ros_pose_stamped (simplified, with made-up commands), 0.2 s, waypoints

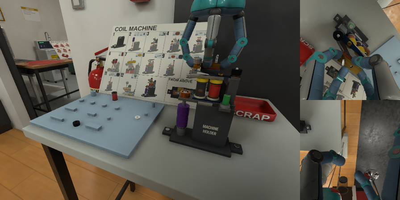R 403 -251 252, 0 0 -100, -69 -73 0, 27, tips 0 -20 111, 94 0 110, 0 20 111, -94 0 110. L 456 33 172, -1 0 -100, -100 1 1, 11, tips 0 12 120, 27 0 124, 0 -12 119, -27 0 124. Base. Head 22 24. Camera 162 35 212, 85 34 -41, 37 -93 0
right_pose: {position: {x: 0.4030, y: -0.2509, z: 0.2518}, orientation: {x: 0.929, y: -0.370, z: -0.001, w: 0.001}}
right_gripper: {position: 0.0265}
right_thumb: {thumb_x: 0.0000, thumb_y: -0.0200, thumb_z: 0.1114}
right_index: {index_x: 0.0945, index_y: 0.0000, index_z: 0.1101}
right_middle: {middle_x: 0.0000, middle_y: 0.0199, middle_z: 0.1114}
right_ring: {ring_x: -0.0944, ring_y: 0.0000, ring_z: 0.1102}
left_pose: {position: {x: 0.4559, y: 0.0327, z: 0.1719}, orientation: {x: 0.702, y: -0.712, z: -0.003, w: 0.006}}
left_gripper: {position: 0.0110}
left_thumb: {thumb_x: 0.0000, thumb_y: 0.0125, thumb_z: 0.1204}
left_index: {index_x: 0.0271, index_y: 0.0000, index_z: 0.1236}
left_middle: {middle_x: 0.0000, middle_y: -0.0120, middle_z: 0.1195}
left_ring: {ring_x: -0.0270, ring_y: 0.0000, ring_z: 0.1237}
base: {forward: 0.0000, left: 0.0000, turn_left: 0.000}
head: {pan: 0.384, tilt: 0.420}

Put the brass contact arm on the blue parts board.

right_gripper: {position: 0.0266}
right_thumb: {thumb_x: 0.0000, thumb_y: -0.0199, thumb_z: 0.1114}
right_index: {index_x: 0.0971, index_y: 0.0000, index_z: 0.1075}
right_middle: {middle_x: 0.0000, middle_y: 0.0195, middle_z: 0.1112}
right_ring: {ring_x: -0.0964, ring_y: 0.0000, ring_z: 0.1084}
left_pose: {position: {x: 0.4560, y: 0.0323, z: 0.1794}, orientation: {x: 0.702, y: -0.712, z: -0.003, w: 0.006}}
left_gripper: {position: 0.0000}
left_thumb: {thumb_x: 0.0000, thumb_y: 0.0100, thumb_z: 0.1192}
left_index: {index_x: 0.0096, index_y: 0.0000, index_z: 0.1173}
left_middle: {middle_x: 0.0000, middle_y: -0.0078, middle_z: 0.1172}
left_ring: {ring_x: -0.0100, ring_y: 0.0000, ring_z: 0.1174}
base: {forward: 0.0001, left: 0.0000, turn_left: 0.000}
